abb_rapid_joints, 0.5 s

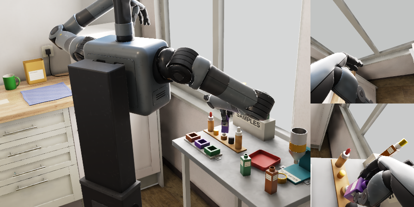R joints 27 56 -59 111 22 -49 54, 548 -156 122, 1 0 -100, 95 30 1, 28, tips 16 23 124, 25 67 125, 6 68 124, -13 40 61. L joints 42 85 -1 129 85 -98 51, 487 274 566, 0 0 -100, -100 0 0, 96, tips 17 13 122, 29 -106 123, 6 -107 125, -18 -107 121. Torso joints 838. Camera -948 -857 898, 74 55 -38, 58 -82 -6
T_ROB_R: MoveAbsJ [27.2,56.5,-59.1,110.5,21.7,-49.4,53.9], vmax, fine, tool0;
T_ROB_R: g_MoveTo 28.2;
T_ROB_R: Set_thumb [16.4,22.9,123.6];
T_ROB_R: Set_index [25.4,67.3,124.9];
T_ROB_R: Set_middle [5.6,67.9,124.3];
T_ROB_R: Set_ring [-13.2,40.3,60.6];
T_ROB_L: MoveAbsJ [42.1,84.7,-1.2,129.1,84.8,-97.5,50.6], vmax, fine, tool0;
T_ROB_L: g_MoveTo 96.0;
T_ROB_L: Set_thumb [16.9,12.7,121.9];
T_ROB_L: Set_index [29.1,-106.0,123.5];
T_ROB_L: Set_middle [5.6,-106.9,124.6];
T_ROB_L: Set_ring [-18.0,-107.0,121.0];
Set_torso [837.8];

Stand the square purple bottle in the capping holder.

T_ROB_R: MoveAbsJ [19.1,41.5,-61.1,117.4,-2.1,-82.2,84.2], vmax, fine, tool0;
T_ROB_R: g_MoveTo 13.2;
T_ROB_R: Set_thumb [19.6,49.5,114.7];
T_ROB_R: Set_index [24.4,52.6,120.7];
T_ROB_R: Set_middle [5.6,55.3,119.5];
T_ROB_R: Set_ring [-13.2,41.3,57.6];
T_ROB_L: MoveAbsJ [42.0,84.8,-1.2,129.1,84.8,-97.5,50.6], vmax, fine, tool0;
